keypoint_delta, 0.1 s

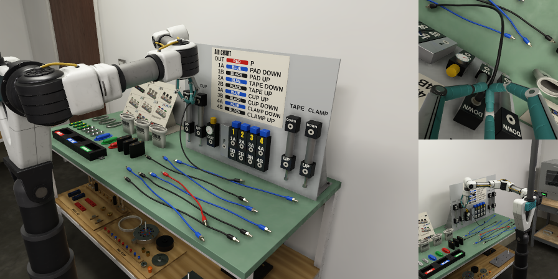R -76 381 1355, 16 97 17, -74 1 67, 0, tips 0 -8 199, 4 5 200, -2 4 199. Base. Camera 668, 1 38 92, 100 -1 0

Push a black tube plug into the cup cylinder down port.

R501501499560499451446499556t500542478i452470466m546470466 B500500500
